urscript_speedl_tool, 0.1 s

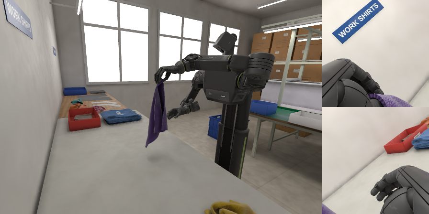R 83 313 1006, -48 34 -81, -86 0 51, 40, tips 12 13 105, 18 66 106, 3 65 105, -11 66 102, -24 68 92. L -10 70 802, -49 87 -10, 85 50 18, 0, tips 14 -35 103, 17 -47 105, 3 -48 104, -10 -43 102, -23 -45 92. Base. Camera 514, 1 24 97, 100 -3 0

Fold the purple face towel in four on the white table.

speedl(in_tool([0.000, 0.000, 0.000, 0.00, 0.00, 0.00]), a=5) # right
rq_move(129) # right
set_thumb([0.000, 0.000, 0.000]) # right
set_index([0.000, 0.000, 0.000]) # right
set_middle([0.000, 0.000, 0.000]) # right
set_ring([0.000, 0.000, 0.000]) # right
set_little([0.000, 0.000, 0.000]) # right
speedl(in_tool([0.000, 0.000, 0.000, 0.00, 0.00, 0.00]), a=5) # left
rq_move(255) # left
set_thumb([0.000, 0.000, 0.000]) # left
set_index([0.000, 0.000, 0.000]) # left
set_middle([0.000, 0.000, 0.000]) # left
set_ring([0.000, 0.000, 0.000]) # left
set_little([0.000, 0.000, 0.000]) # left
set_base([0.000, 0.000, 0.00])
